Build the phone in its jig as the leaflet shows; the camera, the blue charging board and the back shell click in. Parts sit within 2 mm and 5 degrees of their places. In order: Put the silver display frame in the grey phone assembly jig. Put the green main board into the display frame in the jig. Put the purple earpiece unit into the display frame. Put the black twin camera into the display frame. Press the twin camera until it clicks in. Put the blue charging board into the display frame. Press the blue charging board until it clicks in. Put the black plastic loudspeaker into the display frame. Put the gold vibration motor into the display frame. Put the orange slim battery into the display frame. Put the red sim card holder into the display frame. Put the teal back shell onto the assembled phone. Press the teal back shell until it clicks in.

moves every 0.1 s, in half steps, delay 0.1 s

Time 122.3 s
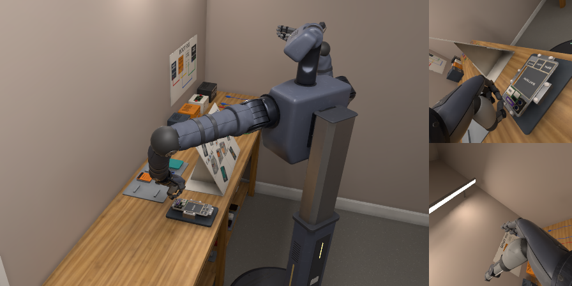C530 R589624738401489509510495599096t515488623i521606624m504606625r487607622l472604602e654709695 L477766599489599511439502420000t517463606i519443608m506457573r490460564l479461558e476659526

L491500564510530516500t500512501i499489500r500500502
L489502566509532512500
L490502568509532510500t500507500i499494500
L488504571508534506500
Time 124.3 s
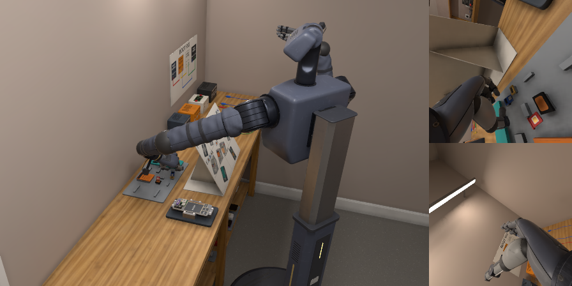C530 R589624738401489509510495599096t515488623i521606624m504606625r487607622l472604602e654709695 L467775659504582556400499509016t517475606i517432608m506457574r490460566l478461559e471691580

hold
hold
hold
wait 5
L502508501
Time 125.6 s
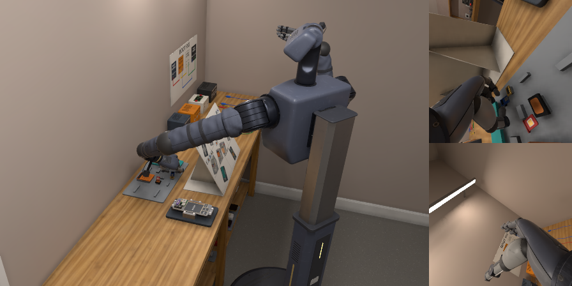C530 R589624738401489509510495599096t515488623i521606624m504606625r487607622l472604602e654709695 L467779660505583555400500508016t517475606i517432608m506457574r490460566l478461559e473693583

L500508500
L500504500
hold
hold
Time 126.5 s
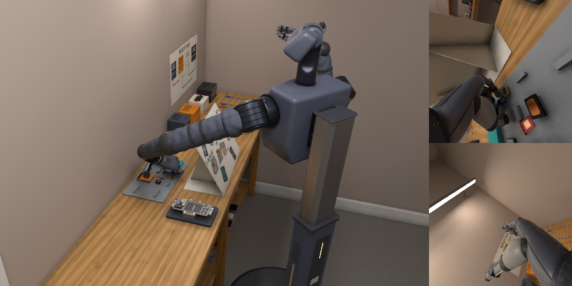C530 R589624738401489509510495599096t515488623i521606624m504606625r487607622l472604602e654709695 L467780660505584555400500508009t517470606i518436608m506457574r490460566l478461559e473694584

Lt500499500i501505500
Lt500498500i501505500
Lt500497500i500505500
Lt500500499i500501499
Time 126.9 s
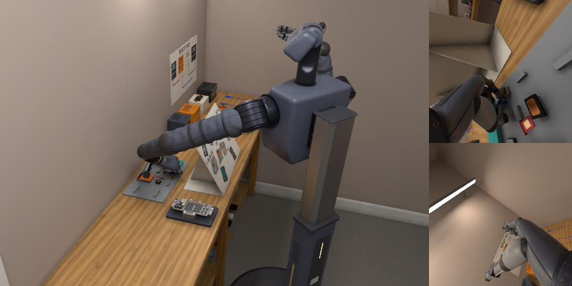C530 R589624738401489509510495599096t515488623i521606624m504606625r487607622l472604602e654709695 L467780660505584555400500508005t517469607i518441609m506457574r490460566l478461559e473694584

Lt501497498i501503497m500500499r500500498l500500499
Li501504497m500500497r500500497l501500497
Lt501496498
Lt500496498m500500497r500500497
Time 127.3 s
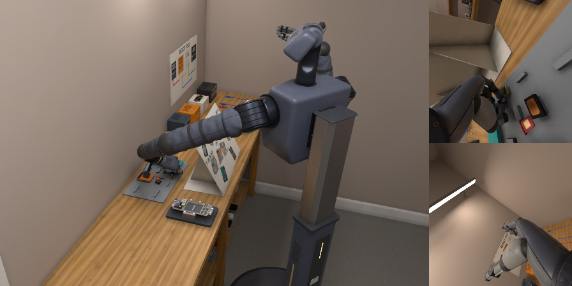C530 R589624738401489509510495599096t515488623i521606624m504606625r487607622l472604602e654709695 L467780660505584555400500508005t518469607i518440608m506457572r490460564l479461557e473694584

Lm500500497r500500497l500500498
Lm500500497l500500498
Lm500500497r500500497l500500498
L500496500m500500497l500499498
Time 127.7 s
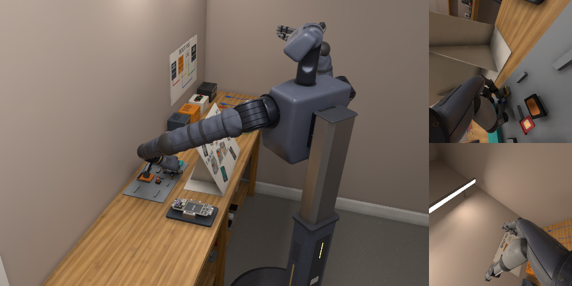C530 R589624738401489509510495599096t515488623i521606624m504606625r487607622l472604602e654709695 L467780660505584555400500508005t518468607i518440608m506457568r490460561l479461555e473694584

L500492500
L500486500m500499498r500499498l500499498
L502480500
L501470494
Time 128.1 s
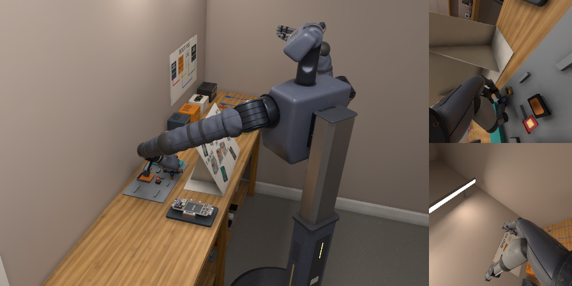C530 R589624738401489509510495599096t515488623i521606624m504606625r487607622l472604602e654709695 L467777660505584555400500508005t518468607i518440608m506456565r490459558l478459552e472692582

L503460485496498499500m500499499r500498499l500499500
L509460461485492496500
L516466437478484495500
L523474414476478495500
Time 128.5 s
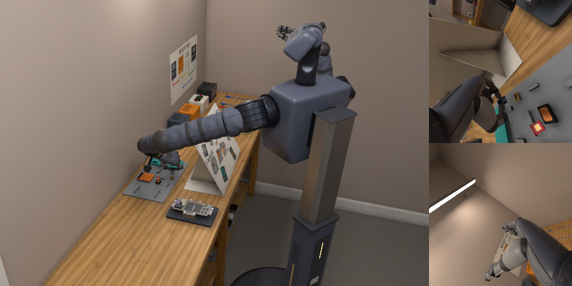C530 R589625738401489509510495599096t515488623i521606624m504606625r487607622l472604602e654709695 L469769652503588547400502502006t518468607i518440608m506455565r490458557l478459552e468685572

L530478402479474497500
L535482397484470500500
L539484398486466501500
L541484404490464502500
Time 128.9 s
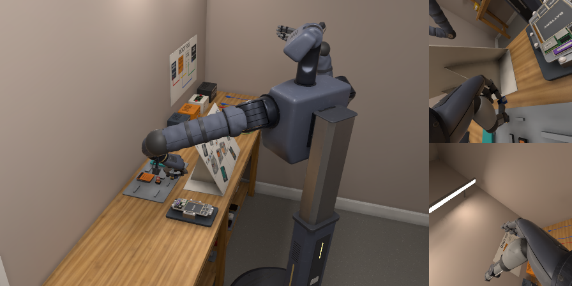C530 R589624738401489509510495599096t515488623i521606624m504606625r487607622l472604602e654709695 L476766630494594534402501479006t518468607i518440608m506455565r490458557l478458552e468674550

L540484410494464501500
L538484421495464497500
L537486431495464495500
L532488445494464491500
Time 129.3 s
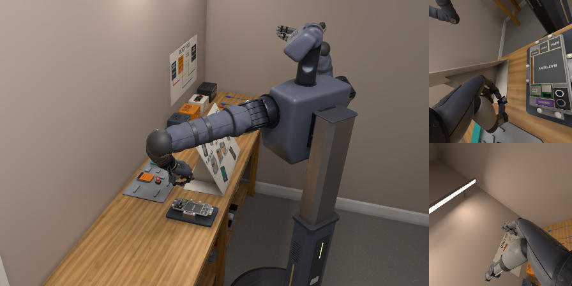C530 R589624738401489509510495599096t515488623i521606624m504606625r487607622l472604602e654709695 L483762612486595527411500454006t518468607i518440608m506455565r490458557l478458552e473664532

L528488456493466489500
L528490464493466487500
L529492468492466485500
L532494470493466487500
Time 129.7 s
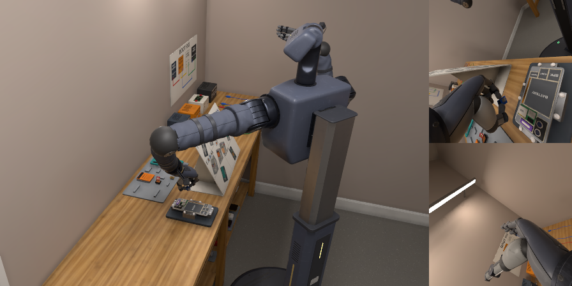C530 R589624738401489509510495599096t515488623i521606624m504606625r487607622l472604602e654709695 L490760603489598519427504432006t518468607i518440608m506455565r490458557l478458552e477657525

L535496467493466489500
L541500463493464489500
L544504461492464492500
L545510458492464494500
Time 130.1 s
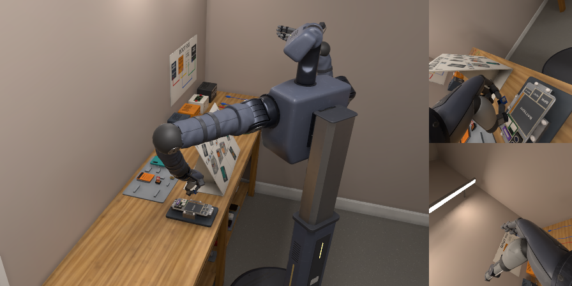C530 R589624738401489509510495599096t515488623i521606624m504606625r487607622l472604602e654709695 L498760595492599510447505415006t518468607i518440608m506455565r490458557l478458552e479653521

L543516457494464493500
L542528459497468495500
L535536467497474497500
L522536480498484499500
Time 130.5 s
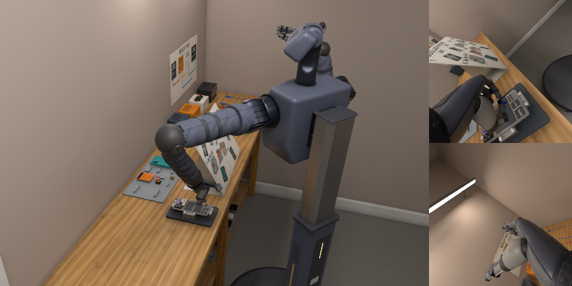C530 R590624738401489509510495599096t515488623i521606624m504606625r487607622l472604602e654709695 L507766587494600506469503405006t518468607i518440608m506455565r490458557l478458552e480654520

L510532489
L501520498500498500500
hold
hold
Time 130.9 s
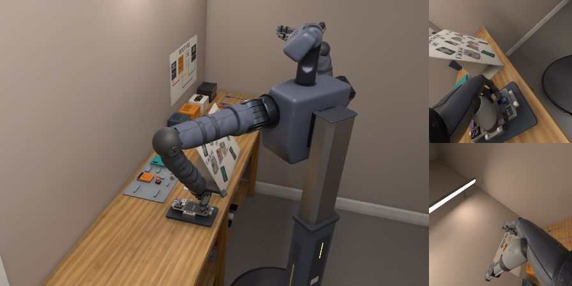C530 R589625738401489509510495599096t515488623i521606624m504606625r487607622l472604602e654709695 L508770585494600505473503404006t518468607i518440608m506455565r490458557l478458552e478657522

hold
Lt499497498i501505498
hold
hold
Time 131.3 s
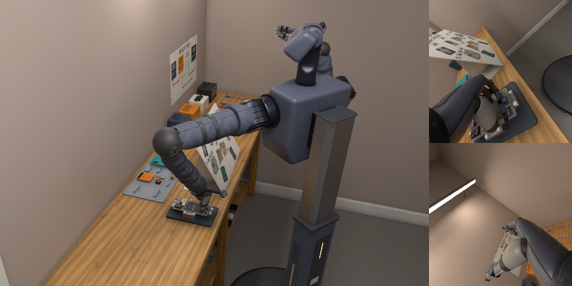C530 R589624738401489509510495599096t515488623i521606624m504606625r487607622l472604602e654709695 L508770585494600505472503404006t517468607i519440609m506455565r490458557l478458552e479657522

hold
hold
hold
L500506500500496500500
L498512500500494500500
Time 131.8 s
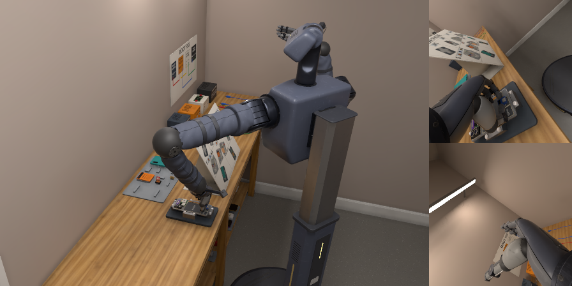C530 R589624738401489509510495599096t515488623i521606624m504606625r487607622l472604602e654709695 L508770585494600505473503404006t517468607i519440609m506455565r490458557l478458552e478658523

L498512500
L498510500500498500500i501504498
Lt500499499i500501499
Lt500501500i500499500
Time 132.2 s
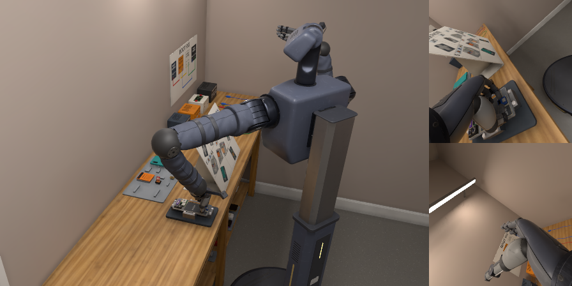C530 R589624738401489509510495599096t515488623i521606624m504606625r487607622l472604602e654709695 L508773585494600505475503403006t517468607i519440609m506455565r490458557l478458552e477659524

Lt500503500i499498500
Lt500505501i500496500
Lt500503500i499495500m500501503r500500502l500501502
Lt500501500m500501505r500500504l500502503
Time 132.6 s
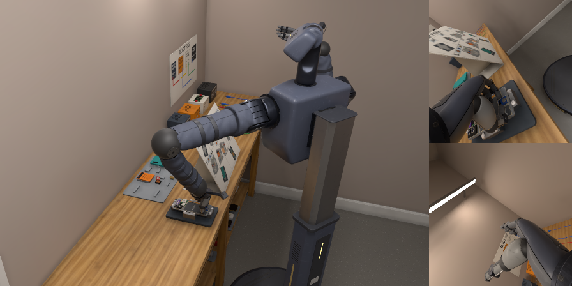C530 R589624738401489509510495599096t515488623i521606624m504606625r487607622l472604602e654709695 L508773585494600505475503403011t517472607i518437609m506455565r490458557l478458552e477659524

Li499498499m500501507l500501502
Li500500499m500500506r499500504l501502503
Lm500500505r500503504l501501503
Lr500502504
